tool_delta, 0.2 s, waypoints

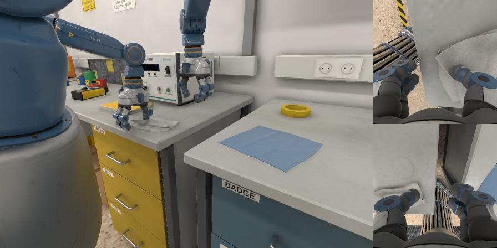R 22 140 680, 0 100 0, 76 0 -65, 50, tips 0 -37 116, 15 35 118, -15 35 118. L -186 227 655, -7 99 -8, 64 10 76, 59, tips 0 42 116, 16 -40 117, -15 -40 118. Camera 1135, -1 35 94, 100 4 0

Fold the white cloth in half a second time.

R500500500500500500499t500501500i500499500m500499500 L484501500500500500501t500500500i500500500m500500500
